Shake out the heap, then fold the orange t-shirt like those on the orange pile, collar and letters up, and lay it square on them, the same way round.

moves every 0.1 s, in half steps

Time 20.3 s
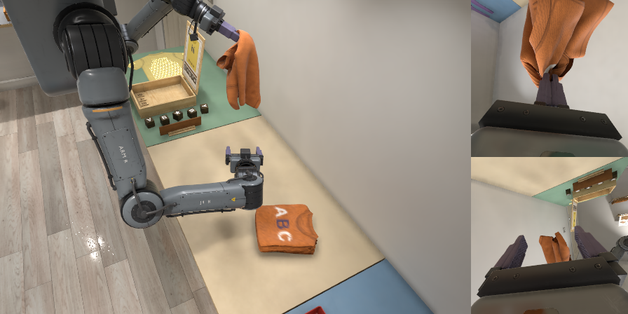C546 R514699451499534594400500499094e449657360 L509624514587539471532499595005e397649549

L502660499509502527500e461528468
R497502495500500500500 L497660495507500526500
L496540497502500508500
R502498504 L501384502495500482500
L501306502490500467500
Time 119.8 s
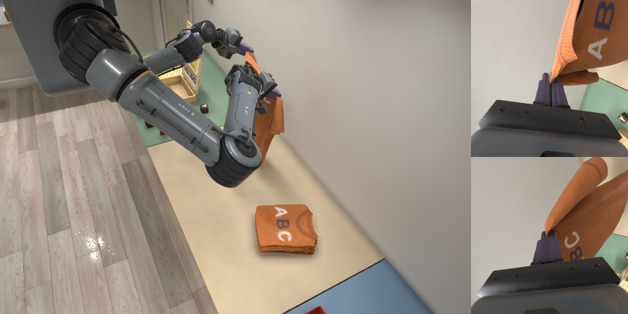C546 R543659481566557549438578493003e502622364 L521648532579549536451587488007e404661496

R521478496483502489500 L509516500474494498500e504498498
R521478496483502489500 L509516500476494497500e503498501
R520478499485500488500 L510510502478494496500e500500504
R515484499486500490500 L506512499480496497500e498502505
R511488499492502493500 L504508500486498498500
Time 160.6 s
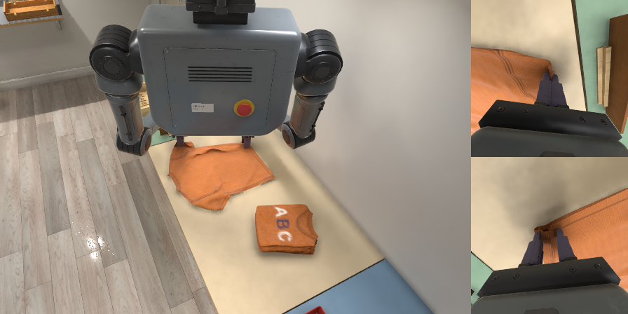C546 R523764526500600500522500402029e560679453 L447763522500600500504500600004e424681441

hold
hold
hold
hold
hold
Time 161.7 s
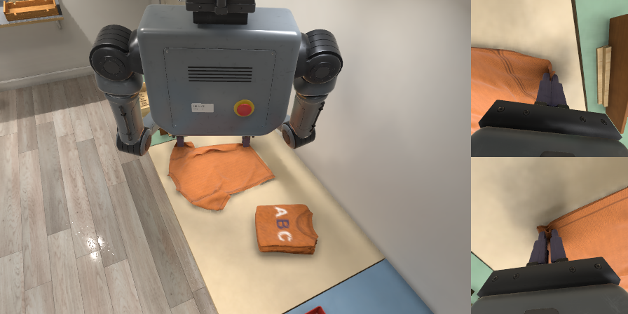C546 R523764526500600500522500402011e560679453 L447763522500600500504500600004e424681441

hold
hold
R499502498500500500496
hold
R500500500
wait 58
R499498503
R498494505500498500500
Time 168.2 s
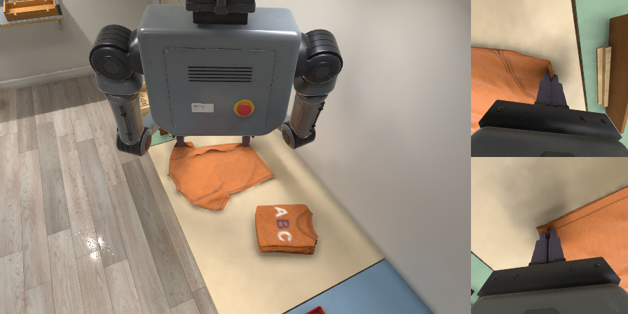C546 R523764526500600500522500402007e560679453 L447763522500600500504500600004e424681441

R497486508500494500500
R496482513500492500500
R494482519500492500500
R493484522500492500500
R492490524500490500500
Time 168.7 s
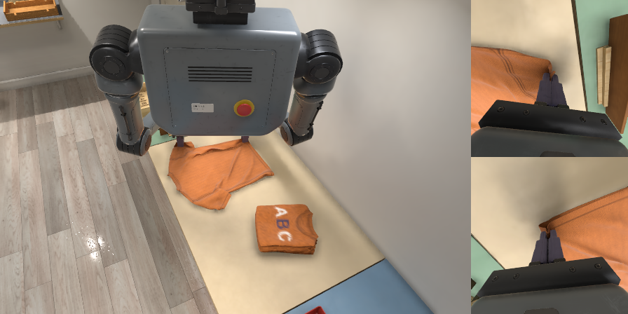C546 R522760530500600500529500404006e559678456 L447763522500600500504500600004e424681441

R492498524500488500500
R492500527500486500500
R492504527500486500500
R492508524500488500500
R494510519500490500500
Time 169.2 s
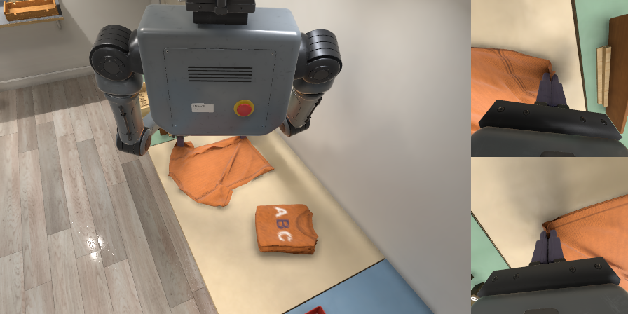C546 R520761537500600500540500408006e557674465 L447763522500600500504500600004e424681441

R497508515
R497504511501496502500
R498502505
hold
hold
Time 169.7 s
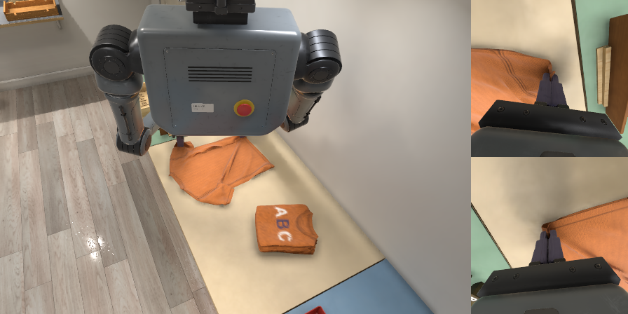C546 R519762540500600500543500410006e556673468 L447763522500600500504500600004e424681441

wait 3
R501500502500500500514
R499500503500500500530
R497500506
R495500507500500500534
R497498506
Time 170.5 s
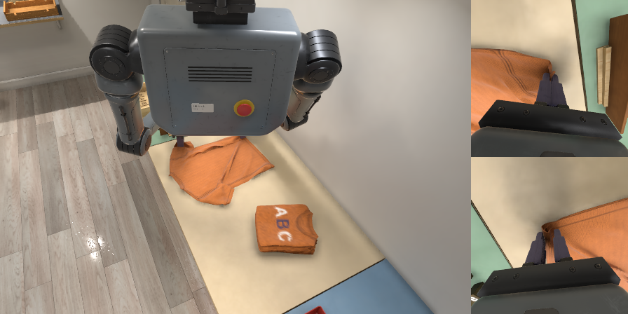C546 R518762541500600500543500410027e555672470 L447763522500600500504500600004e424681441

R498496505
R498494505
R497492504
R498494501
hold
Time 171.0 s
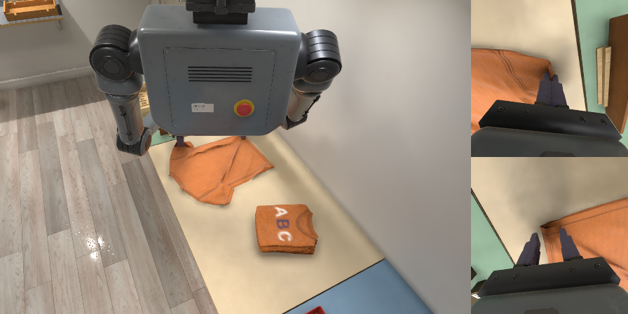C546 R518760542500600500543500410040e555672470 L447763522500600500504500600004e424681441

R500500500
hold
hold
R500494500
R501486502500498500504
R501474502500494500500
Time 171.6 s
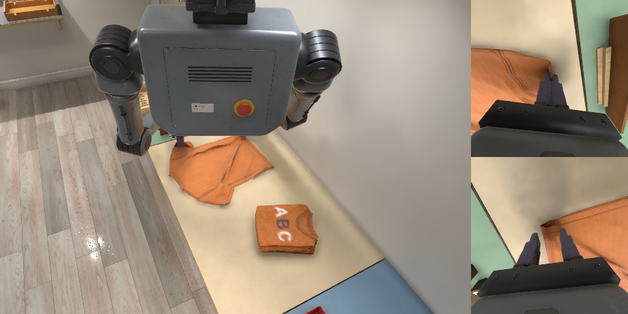C546 R518758542500600500544500410040e555672470 L447763522500600500504500600004e424681441

R502462499500492500507
R503454492500492500500
R502452483499490498504
R505456475499490498500
R508464473500492500500
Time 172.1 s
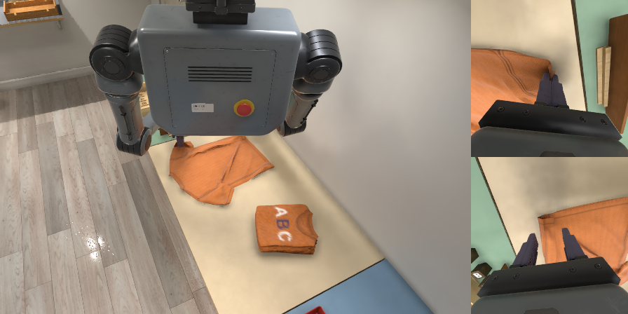C546 R519746538500600501552500415049e554675464 L447763522500600500504500600004e424681441

R509476477498494501500
R503486485
R501494493500498500500
hold
hold
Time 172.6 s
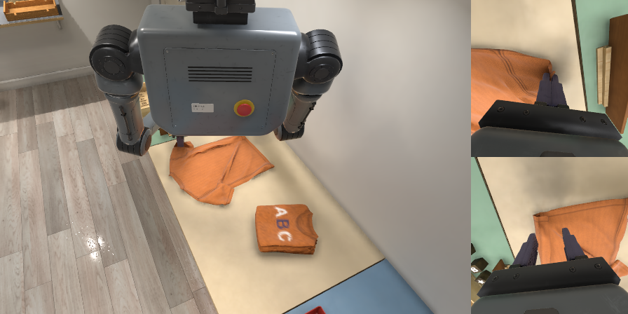C546 R520743535500600500554500416049e552677459 L447763522500600500504500600004e424681441

hold
R499508503503502501500
R499516503506504503496
R500530504513506507500
R497542506520506512492
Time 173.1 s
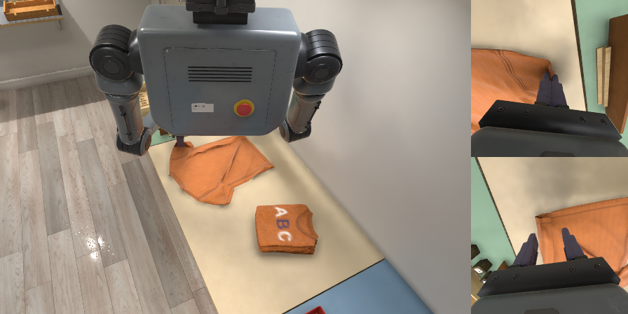C546 R519748536496600507551508414042e558677459 L447763522500600500504500600004e424681441

R498548505523508513500
R498544505523508513500
R498532505517506511500
R499520503510504506500
R499510503506502503500
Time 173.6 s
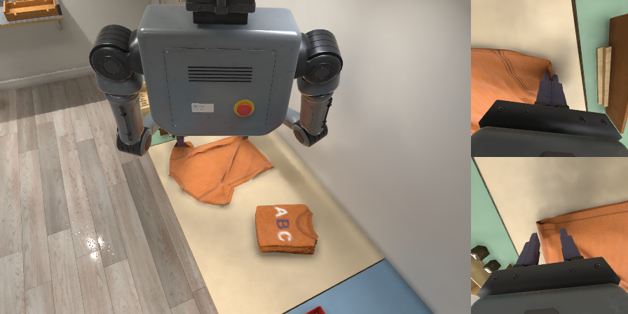C546 R519757537489597522545525414041e570677455 L447763522500600500504500600004e424681441

hold
hold
hold
R497500504497500499500
R497500508494500497497
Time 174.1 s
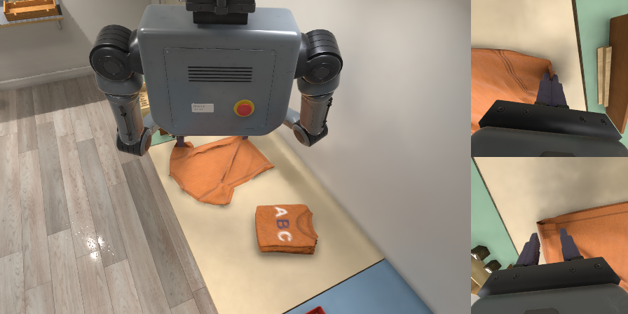C546 R519757538489597522545525414041e571677455 L447763522500600500504500600004e424681441

R495502516491500496500
R492506520487500493500
R493510517485500492500
R493512513485500492500
R497516506490500494500
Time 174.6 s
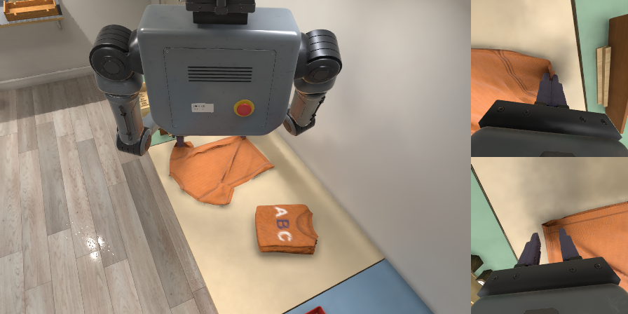C546 R517760542495599510546511412038e561674465 L447763522500600500504500600004e424681441

R498520505
R501518502
R500510500
R500506500
hold
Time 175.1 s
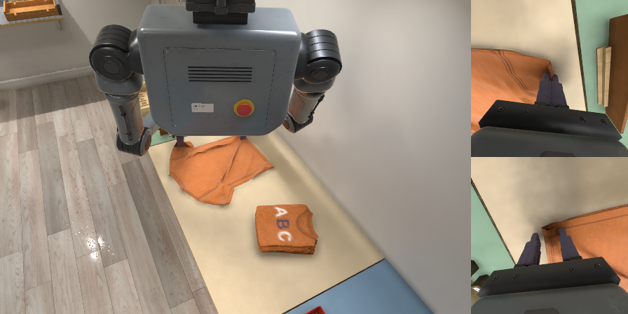C546 R517763543495599509546510412038e560673468 L447763522500600500504500600004e424681441

hold
R500500500500500500493
R499500498
hold
hold
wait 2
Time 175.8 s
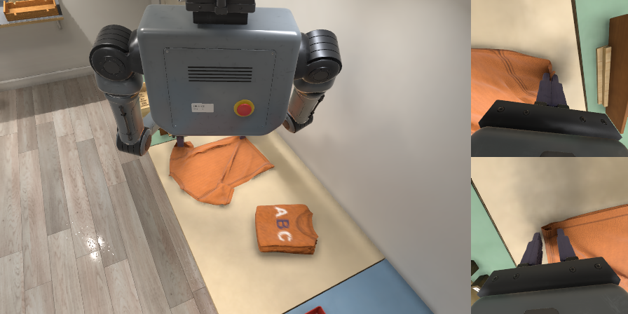C546 R517763542495599509546510412031e560673468 L447763522500600500504500600004e424681441

R500500500500500500494
hold
R500500500500500500494
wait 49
R500500500500500500490
R500500500500500500490
R500500500500500500490
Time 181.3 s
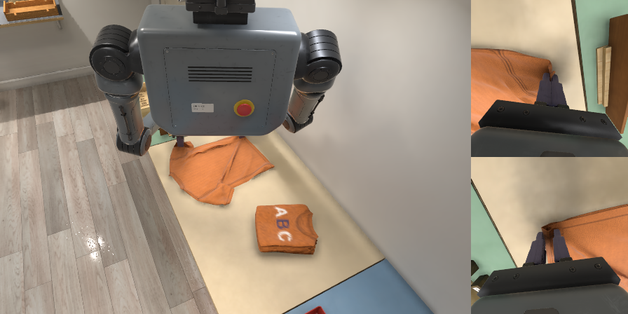C546 R517763542495599509546510412019e560673468 L447763522500600500504500600004e424681441

hold
hold
hold
R500500500500500500497
hold
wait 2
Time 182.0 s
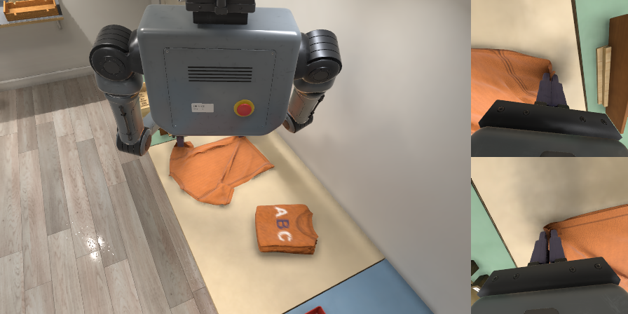C546 R517763542495599509546510412004e560673468 L447763522500600500504500600004e424681441

hold
R500500500500500500504
R500500500500500500495
hold
hold
hold
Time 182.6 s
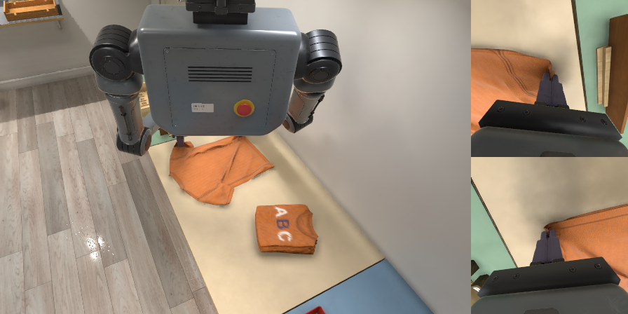C546 R517763542495599509546510412004e560673468 L447763522500600500504500600004e424681441

hold
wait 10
R497500504497498499500
R497498508496498497500
R495494512495500498500
R495494512494500497500
